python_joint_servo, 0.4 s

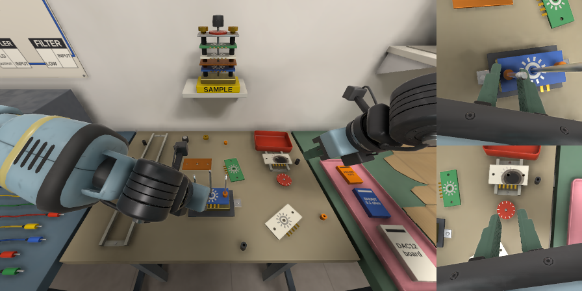R joints 152 62 -111 130 -99 68 54, 493 -241 158, 48 13 -87, 27 -96 1, 24. L joints 135 29 -108 133 -120 72 92, 438 58 65, 47 -17 -86, -33 -94 0, 24. Torso joints 346. Base. Head 0 43. Camera 218 0 442, 73 0 -68, 0 -100 0
right.servo_j([2.651, 1.084, -1.931, 2.267, -1.733, 1.186, 0.947])
right.gripper.move(0.024)
left.servo_j([2.360, 0.506, -1.888, 2.327, -2.101, 1.255, 1.612])
left.gripper.move(0.024)
torso.move(0.346)
base.move(0.000, 0.000, 0.000)
head.move(0.001, 0.748)

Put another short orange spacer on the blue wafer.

right.servo_j([2.640, 1.083, -1.937, 2.265, -1.743, 1.178, 0.949])
left.servo_j([2.427, 0.538, -1.838, 2.256, -1.915, 1.276, 1.556])
left.gripper.move(0.085)
torso.move(0.350)
head.move(0.001, 0.747)
